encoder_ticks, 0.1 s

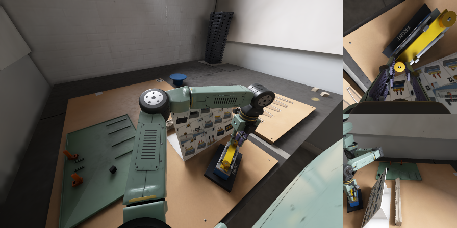R joints 23 106 87 96 73 91 -94, 379 -494 126, -1 0 -100, 43 90 -1, 24. Torso joints 606. Base. Camera 230 -45 576, 67 -41 -62, -52 -86 0
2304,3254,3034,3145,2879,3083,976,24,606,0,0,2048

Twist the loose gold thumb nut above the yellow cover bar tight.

2303,3227,3011,3147,2903,3104,1312,13,606,0,0,2048
